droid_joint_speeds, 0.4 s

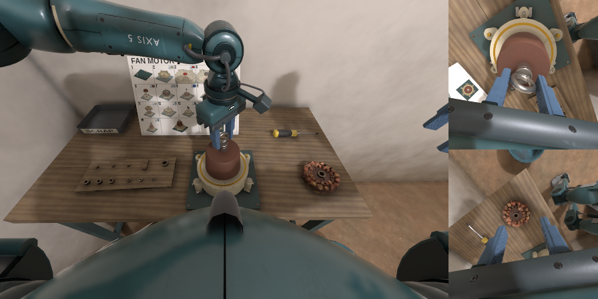R joints 126 87 -94 119 -71 115 -33, 310 -389 293, 1 3 -100, -94 35 0, 52. L joints 112 16 -104 102 -70 79 130, 393 5 193, 0 0 -100, -75 66 0, 39. Torso joints 387. Base. Head 0 50. Camera 106 0 491, 64 0 -77, 0 -100 0

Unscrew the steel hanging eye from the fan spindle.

[0.00, 0.00, 0.00, 0.00, 0.00, 0.00, 0.00, 0.53, 0.14, -0.04, -0.16, 0.00, 0.12, -0.15, 1.31, 0.54, 0.001, 0.000, 0.000, 0.000, 0.00, 0.00]
